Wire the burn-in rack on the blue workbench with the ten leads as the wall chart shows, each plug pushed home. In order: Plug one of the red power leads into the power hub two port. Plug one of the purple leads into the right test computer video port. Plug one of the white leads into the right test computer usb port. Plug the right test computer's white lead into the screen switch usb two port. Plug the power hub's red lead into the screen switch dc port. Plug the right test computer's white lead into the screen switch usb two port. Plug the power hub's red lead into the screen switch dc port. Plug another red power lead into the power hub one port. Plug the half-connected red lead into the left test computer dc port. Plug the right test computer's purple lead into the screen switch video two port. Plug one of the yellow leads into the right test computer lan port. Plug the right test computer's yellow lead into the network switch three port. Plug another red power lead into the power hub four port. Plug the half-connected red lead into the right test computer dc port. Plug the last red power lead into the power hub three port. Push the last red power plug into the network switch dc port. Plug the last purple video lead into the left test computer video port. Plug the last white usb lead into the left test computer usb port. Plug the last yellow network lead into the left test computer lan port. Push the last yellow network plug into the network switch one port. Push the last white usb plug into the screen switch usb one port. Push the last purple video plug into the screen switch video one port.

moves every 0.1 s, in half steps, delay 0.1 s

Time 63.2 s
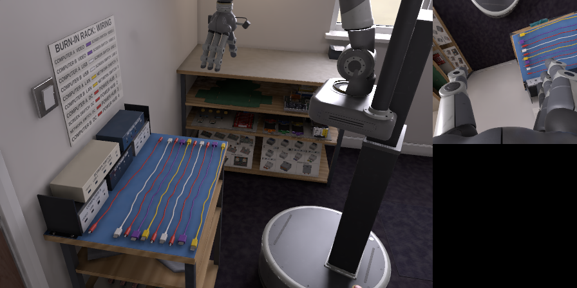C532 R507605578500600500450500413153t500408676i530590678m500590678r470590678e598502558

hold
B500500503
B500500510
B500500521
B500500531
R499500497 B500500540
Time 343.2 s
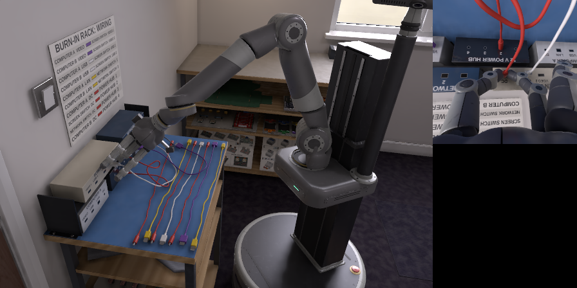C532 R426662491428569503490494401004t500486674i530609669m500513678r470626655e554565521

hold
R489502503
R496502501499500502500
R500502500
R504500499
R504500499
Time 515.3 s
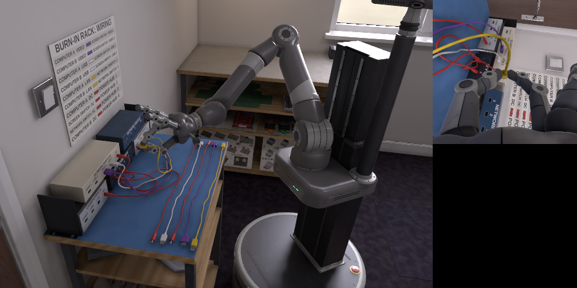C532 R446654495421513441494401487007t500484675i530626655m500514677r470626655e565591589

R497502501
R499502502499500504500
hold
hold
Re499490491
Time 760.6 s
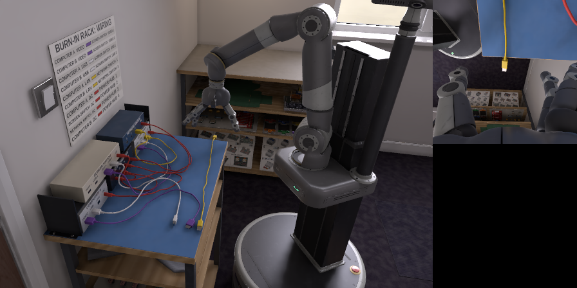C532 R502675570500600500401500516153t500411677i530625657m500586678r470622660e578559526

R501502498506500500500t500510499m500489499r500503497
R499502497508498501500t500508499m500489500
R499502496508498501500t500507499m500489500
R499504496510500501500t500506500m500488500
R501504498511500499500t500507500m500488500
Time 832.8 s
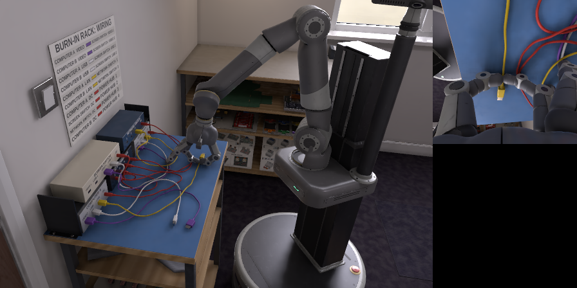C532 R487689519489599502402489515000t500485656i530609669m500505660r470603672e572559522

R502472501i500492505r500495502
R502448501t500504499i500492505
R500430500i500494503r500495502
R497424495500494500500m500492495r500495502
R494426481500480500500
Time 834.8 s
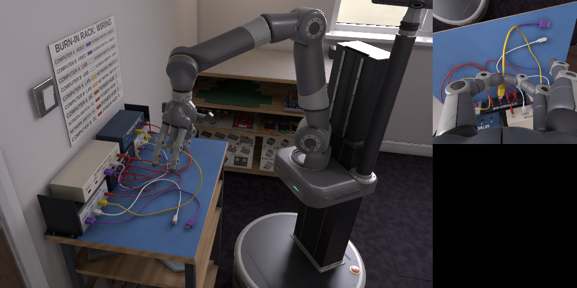C532 R473652479496599489470488405000t500485657i530595676m500506660r470595676e564561522

R480500447499448502500
R482502446497448501500
R482500448498448499500
R482502448500448500500
R482506448500450500500
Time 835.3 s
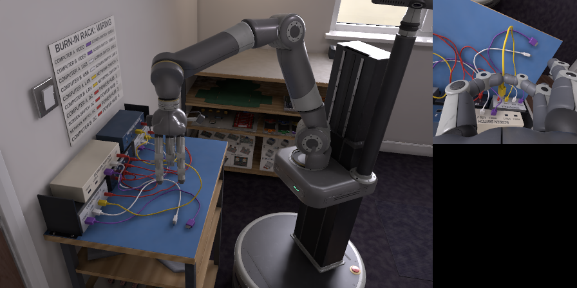C532 R468652464503599488521488403000t500485657i530595676m500506660r470595676e548567522

R482508448498450499500
R481514449498452499500
R483518450499452502500
R483522450499452502500
R482526452500454500500
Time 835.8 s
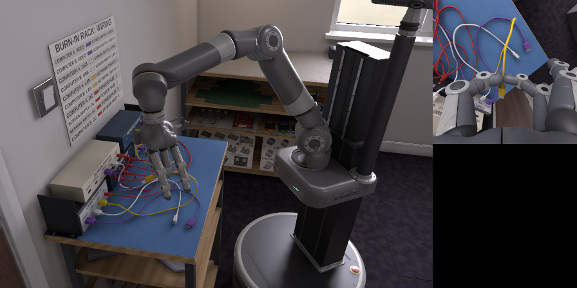C532 R463656448509599491567487427000t500485657i530595676m500506660r470595676e533577517

R483532454500456500500
R486536453498456499500
R485536455498456499500
R483540454500456500500
R483540454499458502500
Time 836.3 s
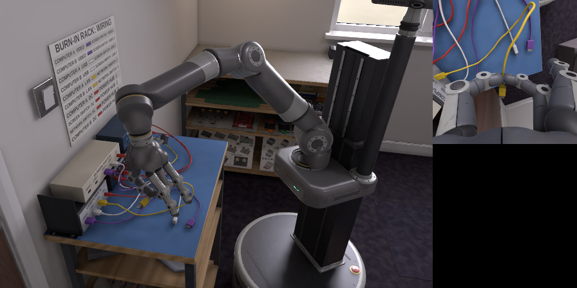C532 R459665437513599494590486458000t500485657i530595676m500506661r470595676e520589507

R485544455499462502500
R488554460500472500500
R491564463500482500500e472546476
R494564468
R494552473
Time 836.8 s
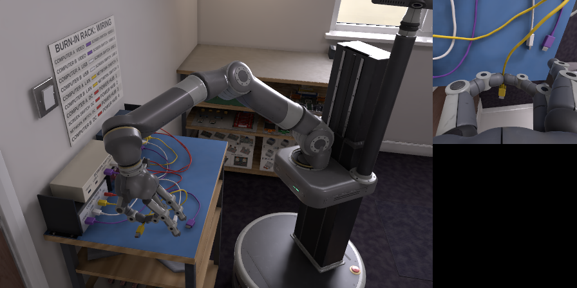C532 R455680426514599499598486484000t500485657i530595676m500506661r470595676e512601498

R497534472
R496520473
hold
hold
R499498502
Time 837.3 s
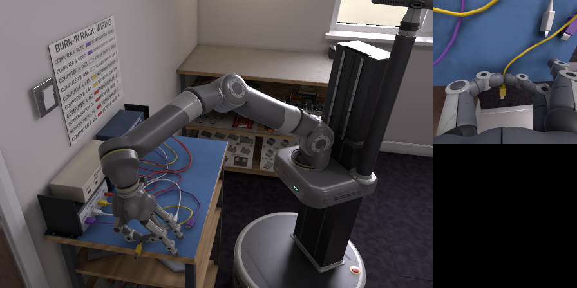C532 R455687420514599498598486484000t500485657i530595676m500506661r470595676e511605494

R500500500
hold
hold
hold
Rt500503499i500503498m500494496r500503499
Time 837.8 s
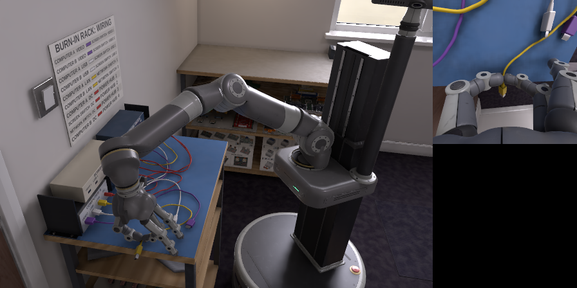C532 R454687420514599498598486484000t500485657i530595676m500506661r470595676e511605494

Rt500500499i500515492m500501498r500514493
Rt500496500i500517490m500509499r500522487
Rt500495501i500522486m500511500
Rt500495501i500518487m500510501r500516489
Rm500505501r500511491
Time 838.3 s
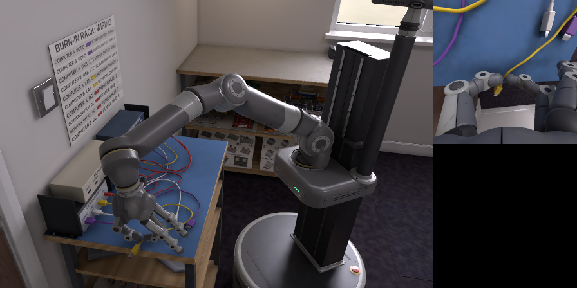C532 R454687420514599498598486484010t500482658i530616664m500515660r470616664e511605494

Rt500499500r500507494
hold
R500486500
R499466497499500502500
R497454482499500508500
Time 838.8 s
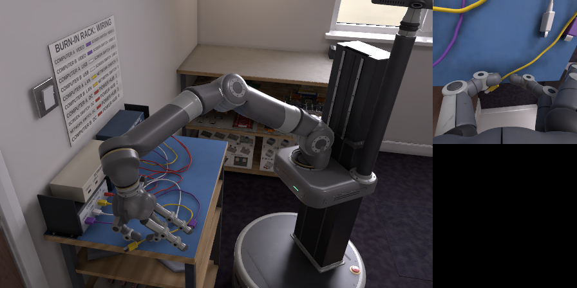C532 R454685420514599498598486484014t500480658i530624657m500518660r470624657e511604494

R494452462503500516500
R492460455504500518500
R494470460503500516500
R495482477501500511500
hold
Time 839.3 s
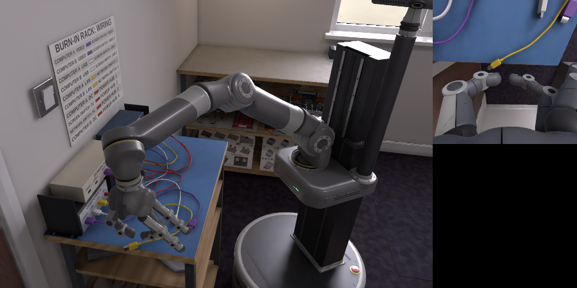C532 R453674411501600500599499484014t500480658i530624657m500518660r470624657e516602486

hold
hold
Rt500496504m500503503
Rt500480516m500520514
Rt500456522m500547520
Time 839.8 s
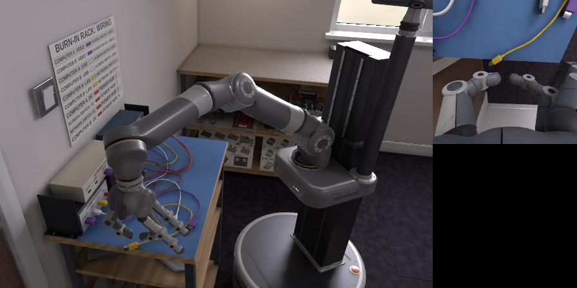C532 R452674410500600500599500484025t500475663i530624657m500523666r470624657e516601486

Rt500439515m500562513
Rt500448504m500546504
Rt500466497m500529497
Rt500483495
hold
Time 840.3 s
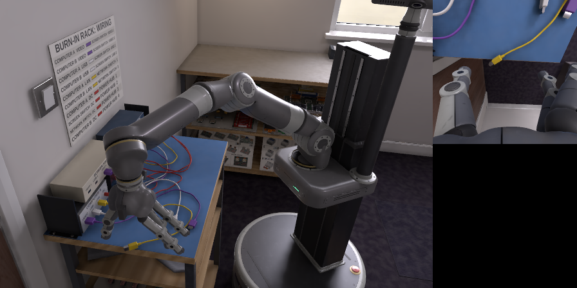C532 R452674410500600500599500484153t500410677i530624657m500589679r470624657e516601486

Rt500498499m500501500
R500500500498502499500t500508500m500491500
R499500502496506501500t500511500m500488500
R499502504493510502500t500511499m500490499
R501502504491512503500t500508499m500491499
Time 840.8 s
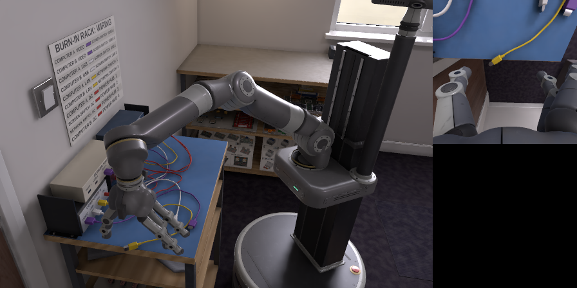C532 R452674411499600497598500480137t500419677i530624657m500579679r470624657e516600489

R500504506488516504500t500507499m500490499
R500502506486518504500t500506500m500489500
R500502506484518503500t500507500m500488500
R502504507484520505500t500507500m500488500
R501504509485520508500t500508500m500488500
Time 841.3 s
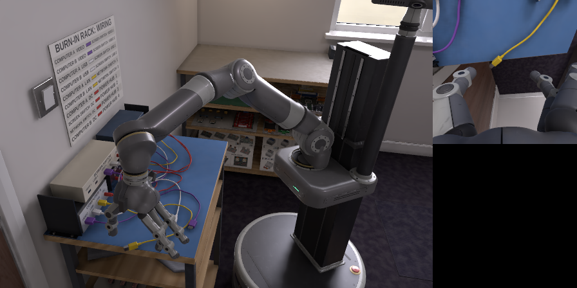C532 R452675412493599485593501463110t500429676i530624657m500562678r470624657e517594499

R501504509485520508500t500508500m500488500
R500504506485520508500t500508499m500488500e511478542
R499504508484520510500t500509500m500488500
R501504509484520510500t500509500m500488500
R502504507486520510500t500510500m500488500
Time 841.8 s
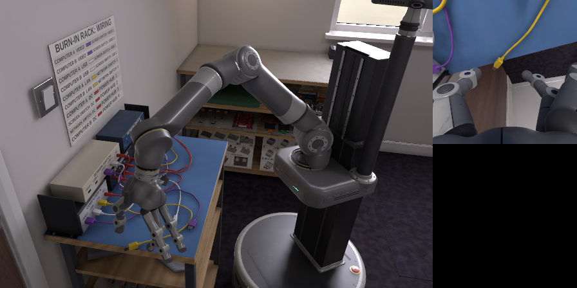C532 R452676414481595474583502445081t500440676i530624657m500544678r470625657e522587509

R500504506488520511500t500510500m500488500
R502504507488520511500t500510500m500488500
R502504507487522513500t500511500m500488500
R502504507487522513500t500512500m500494500
R501506504489520513500t500512500m500495500
